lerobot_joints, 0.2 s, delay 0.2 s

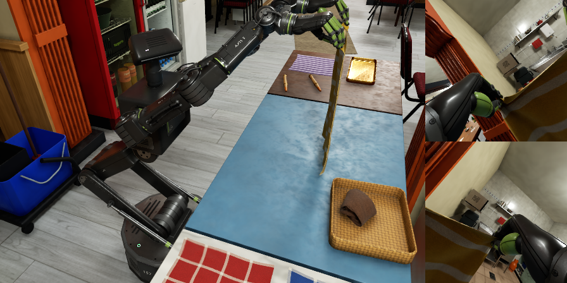R joints 127 -1 -75 38 45 -62 45, 677 -17 1308, 75 -1 -66, 66 -1 75, 0, tips 15 45 123, 22 51 126, 4 48 126, -12 47 122, -27 49 109. L joints 120 24 -65 57 48 -63 32, 674 200 1304, 74 0 -67, -67 -1 -74, 0, tips 15 -41 123, 22 -53 126, 5 -45 124, -13 -47 122, -28 -49 109. Torso joints 231. Base. Camera 712 -1062 1661, -32 75 -58, 93 37 -3
{"right_j1.pos": 126.9, "right_j2.pos": -1.5, "right_j3.pos": -75.2, "right_j4.pos": 37.6, "right_j5.pos": 45.3, "right_j6.pos": -61.9, "right_j7.pos": 44.6, "right_grip.pos": 0, "right_thumb_x.pos": 14.5, "right_thumb_y.pos": 45.1, "right_thumb_z.pos": 123.4, "right_index_x.pos": 22.2, "right_index_y.pos": 51.2, "right_index_z.pos": 126.0, "right_middle_x.pos": 4.5, "right_middle_y.pos": 48.2, "right_middle_z.pos": 126.4, "right_ring_x.pos": -12.4, "right_ring_y.pos": 46.7, "right_ring_z.pos": 121.5, "right_little_x.pos": -27.2, "right_little_y.pos": 48.9, "right_little_z.pos": 109.1, "left_j1.pos": 120.4, "left_j2.pos": 24.2, "left_j3.pos": -64.6, "left_j4.pos": 56.6, "left_j5.pos": 48.0, "left_j6.pos": -63.1, "left_j7.pos": 31.6, "left_grip.pos": 0, "left_thumb_x.pos": 15.2, "left_thumb_y.pos": -40.7, "left_thumb_z.pos": 122.8, "left_index_x.pos": 22.5, "left_index_y.pos": -52.8, "left_index_z.pos": 126.4, "left_middle_x.pos": 4.9, "left_middle_y.pos": -44.9, "left_middle_z.pos": 124.5, "left_ring_x.pos": -12.6, "left_ring_y.pos": -47.0, "left_ring_z.pos": 121.8, "left_little_x.pos": -27.9, "left_little_y.pos": -49.1, "left_little_z.pos": 109.1, "t1.pos": 231.0, "forward.pos": 0.0, "left.pos": 0.0, "turn_left.pos": 0.0}

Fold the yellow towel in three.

{"right_j1.pos": 125.2, "right_j2.pos": 8.8, "right_j3.pos": -75.6, "right_j4.pos": 63.8, "right_j5.pos": 50.4, "right_j6.pos": -79.1, "right_j7.pos": 54.3, "right_grip.pos": 0, "right_thumb_x.pos": 21.3, "right_thumb_y.pos": 84.3, "right_thumb_z.pos": 97.8, "right_index_x.pos": 17.8, "right_index_y.pos": 24.2, "right_index_z.pos": 111.9, "right_middle_x.pos": 5.4, "right_middle_y.pos": 34.1, "right_middle_z.pos": 117.6, "right_ring_x.pos": -12.4, "right_ring_y.pos": 47.0, "right_ring_z.pos": 121.5, "right_little_x.pos": -27.1, "right_little_y.pos": 49.5, "right_little_z.pos": 109.1, "left_j1.pos": 118.5, "left_j2.pos": 33.7, "left_j3.pos": -65.4, "left_j4.pos": 77.4, "left_j5.pos": 53.4, "left_j6.pos": -77.6, "left_j7.pos": 39.0, "left_grip.pos": 0, "left_thumb_x.pos": 21.2, "left_thumb_y.pos": -77.7, "left_thumb_z.pos": 100.8, "left_index_x.pos": 17.6, "left_index_y.pos": -23.5, "left_index_z.pos": 111.0, "left_middle_x.pos": 4.9, "left_middle_y.pos": -35.3, "left_middle_z.pos": 118.1, "left_ring_x.pos": -12.6, "left_ring_y.pos": -47.2, "left_ring_z.pos": 121.8, "left_little_x.pos": -27.8, "left_little_y.pos": -50.0, "left_little_z.pos": 109.1, "t1.pos": 231.7, "forward.pos": 0.0, "left.pos": 0.0, "turn_left.pos": 0.0}
